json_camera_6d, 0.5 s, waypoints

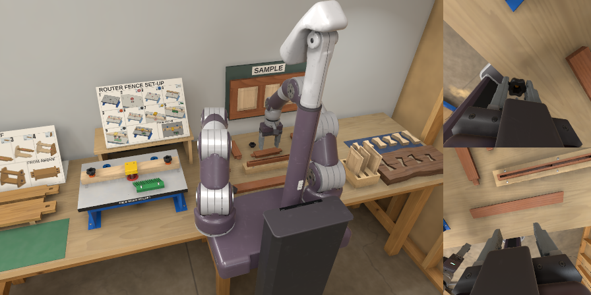R 223 -10 1543, -2 80 60, 96 -15 22, 68. L -29 258 1458, -1 80 60, 58 -49 65, 35. Base. Camera 1173, 1 -80 -60
{"right": {"position": [0.223, -0.010, 1.543], "rotation": [-0.265, -0.581, 0.769, 0.964, -0.146, 0.222], "gripper": 0.068}, "left": {"position": [-0.029, 0.258, 1.458], "rotation": [-0.812, -0.358, 0.462, 0.584, -0.487, 0.649], "gripper": 0.035}, "base": [0.000, 0.000, 0.000]}

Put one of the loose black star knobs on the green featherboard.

{"right": {"position": [0.223, -0.010, 1.543], "rotation": [-0.265, -0.582, 0.769, 0.964, -0.148, 0.221], "gripper": 0.068}, "left": {"position": [-0.044, 0.171, 1.401], "rotation": [-0.997, -0.061, 0.057, 0.082, -0.596, 0.799], "gripper": 0.001}, "base": [0.000, 0.000, 0.000]}
